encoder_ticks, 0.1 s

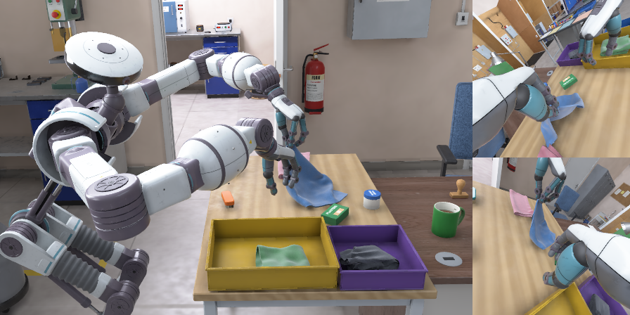R joints 131 64 -87 116 88 -54 10, 718 -186 145, 7 6 -100, 71 70 9, 43, tips 21 27 153, 29 90 155, 6 89 155. L joints 145 47 -100 108 87 -49 24, 776 60 195, 9 -7 -99, -74 67 -11, 0, tips 22 -44 155, 34 -61 154, 6 -68 155. Torso joints 279. Base. Camera 621 -1490 757, -3 93 -37, 100 2 -3
3542,2771,1055,3371,3050,1435,2166,43,21,27,153,29,90,155,6,89,155,3703,2577,907,3275,3040,1492,2321,0,22,-44,155,34,-61,154,6,-68,155,279,0,0,2048

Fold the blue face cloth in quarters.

3542,2772,1055,3372,3051,1434,2167,43,21,27,153,29,90,155,6,89,154,3705,2574,910,3271,3051,1484,2317,0,25,-79,141,28,-44,147,7,-58,150,279,0,0,2048
